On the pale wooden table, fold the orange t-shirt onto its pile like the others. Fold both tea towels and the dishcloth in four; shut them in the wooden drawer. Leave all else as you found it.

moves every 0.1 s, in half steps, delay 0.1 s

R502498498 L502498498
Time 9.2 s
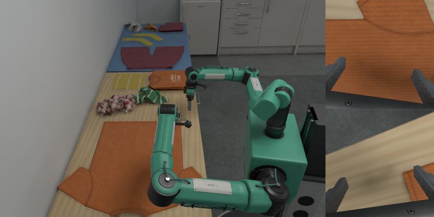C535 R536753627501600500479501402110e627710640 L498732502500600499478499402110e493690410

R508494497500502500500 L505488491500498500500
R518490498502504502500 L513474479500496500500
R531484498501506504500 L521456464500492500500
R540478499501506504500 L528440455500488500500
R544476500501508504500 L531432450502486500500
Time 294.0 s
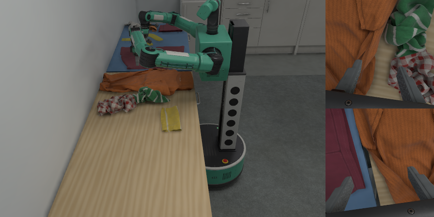C535 R464712783500600500498500400091e518683851 L452717711500600500497500400059e476664620

B442479500
B445480500
B452482501
B460485500
B471489500
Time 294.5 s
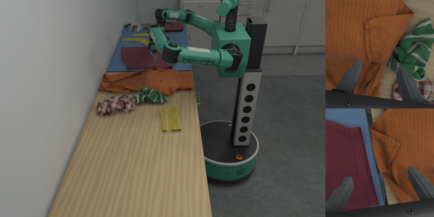C535 R493712793500600500498500400091e547683861 L482716720500600500498500400059e506664630

B485495500
hold
hold
hold
hold
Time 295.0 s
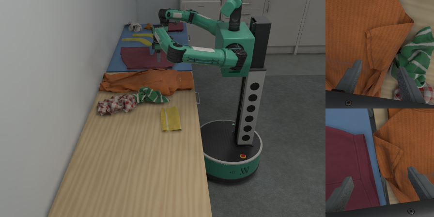C535 R498712794500600500498500400091e555683863 L486717721500600500498500400059e514665632

hold
hold
hold
hold
R500502486500494500497 L505500493500496500500
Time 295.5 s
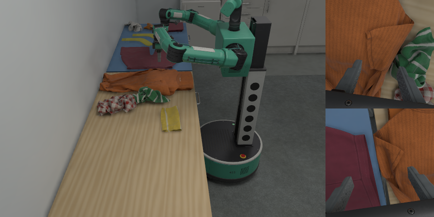C535 R498712795500600500498500400091e555683864 L487717722500600500498500400059e514664632

R499508474500486500492 L509500489500494500500
R497514459500476500500 L512502483500492500500
R496518451500470500495 L515504480500488500500
R495520447500470500500 L515504480500486500500
R495520447500470502495 L515504480500486500497
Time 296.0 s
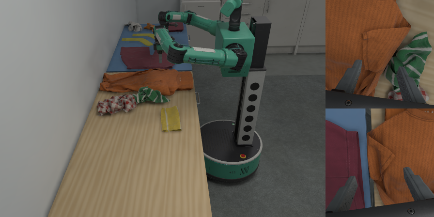C535 R497716786500600500517500401078e550684860 L489718718500600500506500400059e514665629

R494520451500470502500 L515504480500488500497
R496520451500468500496 L517502478500488500500
R496520451500470500500 L515502478502486500500
R494520453500470500495 L515504480502486500500
R494520455500468500500e472504470 L515506480500486500500
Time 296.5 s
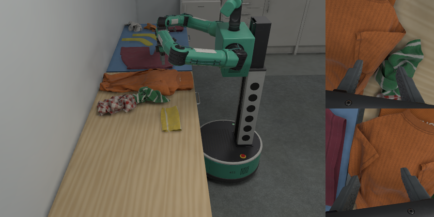C535 R495722773500600500544500410064e541687852 L493719713500600501518501402056e516665624

R496520455500468502495 L515504480498488500497
R497518457500470502500 L515502480500488500500
R497520459500470500495 L517504480500486500500
R497520461500470500500 L515504480500486500500
R497522463500470500496 L515504480500486500500
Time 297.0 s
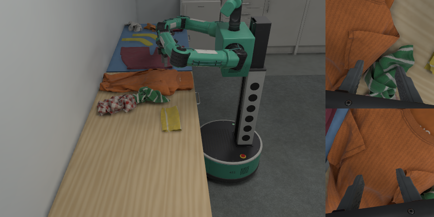C535 R494728762500600500568500427054e534689844 L496721708500600500530500405053e518665618

R496520465500470502500 L515504480500488500500
R498520466500470502495 L515504480500488500497
R498520467500470500500 L515504480500486500497
R498520471500468500495 L517504480500486500500
R498520471500468500500 L515504480500486500500
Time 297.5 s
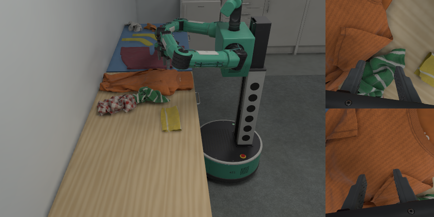C535 R492734753500600500586500449040e529692837 L500722703500600500542500409050e521665613

R498524471500470500500 L517506478500486500500
R497534463500472500500 L522508469500480498500
R496544455500474502500 L527510459500472498496e523500463
R496550449500476502500e479518459 L532512456500470500500
R496550453500476500496 L534510456500470500500
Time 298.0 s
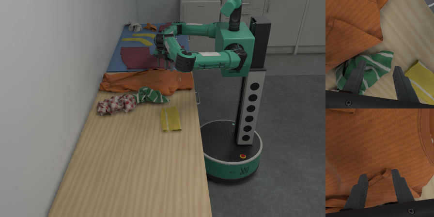C535 R491743743500600500596500474040e524697830 L505725694500600500559500419046e525666605

R497550459500474500500 L532510456500468500500
R499550464500474500495 L530512457500468500495
R498550467498474502500 L532512458500470500500
R499548476498476502500 L530512457500472500500
R502540486500480500500 L525508465500476500500
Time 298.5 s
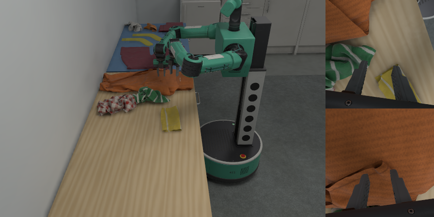C535 R490757732500600500600500498035e521702821 L513728682500600500579500439041e533667593

R501526492500488500500 L519504476500484500500
R500512498500494500500 L511502489498492500500
R502504500
R502498502
L502498502500500500500
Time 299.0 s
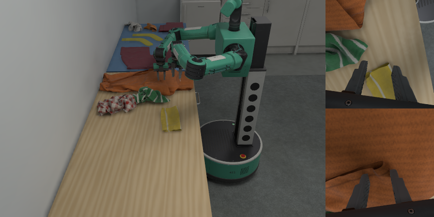C535 R489763731501600500600499506035e520706818 L516730678500600500585500448041e537668588

hold
hold
R502498502 L502498502
R501498504 L501498504
hold
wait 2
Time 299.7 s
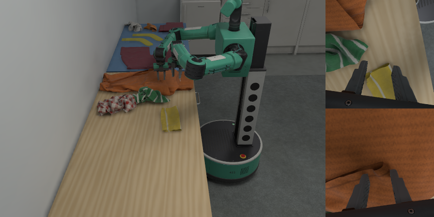C535 R489762731501600500600499506035e520706819 L516729678500600500585500448041e537668588

R491518495500496502500
R481532490500492502500
R487526492498494502500
R496508499498498502497
R502500502500500502496
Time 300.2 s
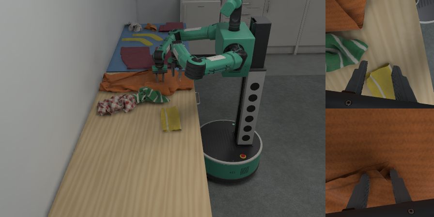C535 R487767730500600500600500510035e520708817 L516730678500600500585500448041e537668588

hold
R502498500500500500503
hold
hold
hold
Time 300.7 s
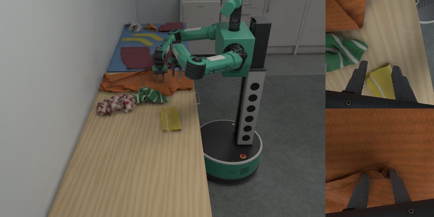C535 R487767730499600500600501510034e520708817 L516729678500600500585500448041e537668588

hold
R502506502
R502512502
hold
R502504500
hold
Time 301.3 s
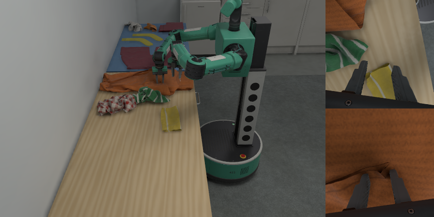C535 R487769730499600500600501510034e520709817 L516729678500600500585500448041e537668588

R502500500
hold
hold
R502500502
hold
hold
hold
R502500500
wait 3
R502500502
R502502500
hold
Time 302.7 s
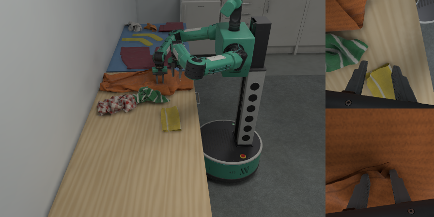C535 R487769730499600500600501510034e520709817 L516729678500600500585500448041e537668588

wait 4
R502500502
hold
hold
R502502500
hold
hold
hold
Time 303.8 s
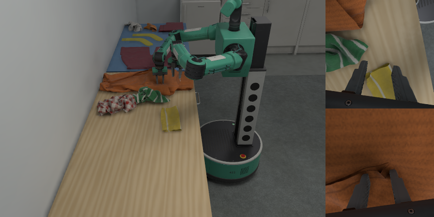C535 R487770730499600500600501510034e520710817 L516729678500600500585500448041e537668588

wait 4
R502502502
hold
hold
hold
R500500500500500500494
hold
hold
